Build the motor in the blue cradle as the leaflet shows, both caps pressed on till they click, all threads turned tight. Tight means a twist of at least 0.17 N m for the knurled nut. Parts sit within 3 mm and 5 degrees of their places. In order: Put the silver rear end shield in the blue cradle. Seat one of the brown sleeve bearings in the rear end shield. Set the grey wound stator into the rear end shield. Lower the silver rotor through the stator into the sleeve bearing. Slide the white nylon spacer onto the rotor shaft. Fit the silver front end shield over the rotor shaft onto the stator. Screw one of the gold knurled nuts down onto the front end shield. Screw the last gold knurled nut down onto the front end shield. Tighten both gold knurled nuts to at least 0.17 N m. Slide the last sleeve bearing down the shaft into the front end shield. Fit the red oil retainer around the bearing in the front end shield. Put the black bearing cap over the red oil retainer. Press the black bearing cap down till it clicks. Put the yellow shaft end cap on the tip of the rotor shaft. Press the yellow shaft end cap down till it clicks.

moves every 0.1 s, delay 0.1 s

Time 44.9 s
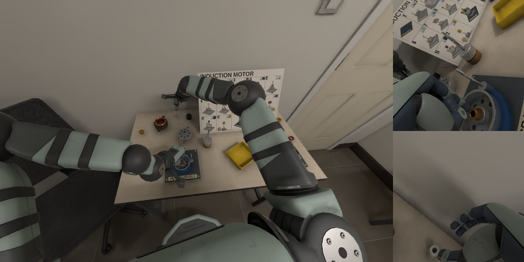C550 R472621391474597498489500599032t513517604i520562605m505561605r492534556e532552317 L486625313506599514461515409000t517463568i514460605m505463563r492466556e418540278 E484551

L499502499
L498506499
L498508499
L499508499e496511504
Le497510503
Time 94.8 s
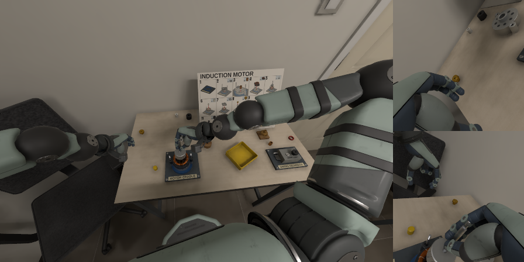C550 R485603314462590478436491576000t512532604i519541604m505546605r492536547e584534301 L434612317500600500496500400048t512491604i520431605m505430605r492466556e389538247 E484551

R498508499499500492500i499500500
R498509499
R500507499
R502508499500500499500
R502509499
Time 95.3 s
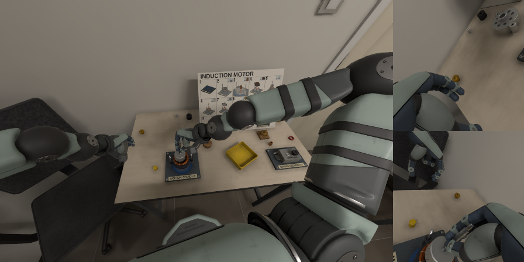C550 R485608314468592477435497576000t512532604i519541604m505546605r492536547e579532303 L434612317500600500496500400048t512491604i520431605m505430605r492466556e389538247 E484551

R500512499
R500514499
R501514499
R501511499
R501506498
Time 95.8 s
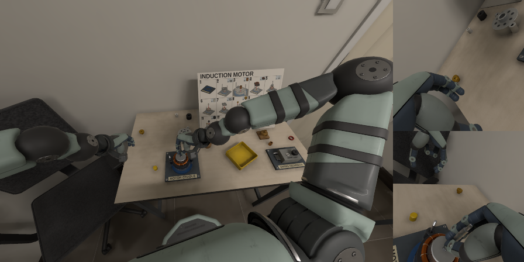C550 R485614314469592477435497576000t512532604i519542604m505546605r492536547e577535305 L434612317500600500496500400048t512491604i520431605m505430605r492466556e389538247 E484551

R501504498
hold
hold
R501496498
R501490498
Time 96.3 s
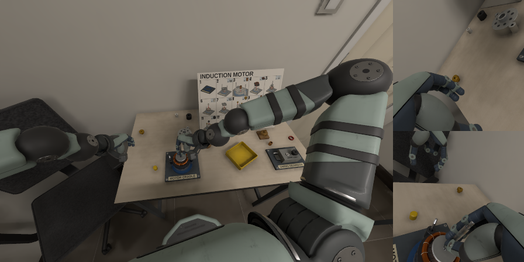C550 R484615314469592477435497576000t513532604i519542605m505546605r492536547e577535306 L434612317500600500496500400048t512491604i520431605m505430605r492466556e389538247 E484551

R500486498
R500484498t498507498i500498499
R501489498
hold
hold
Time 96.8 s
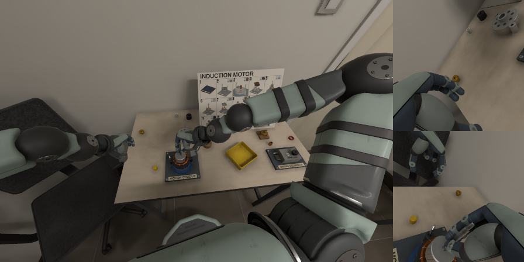C550 R485610313469592477435497576000t512531604i519541604m505546605r492536547e578532303 L434612317500600500496500400048t512491604i520431605m505430605r492466556e389538247 E484551

hold
R499498500501500499500
R498498501502500497500
R499501500
R500504500
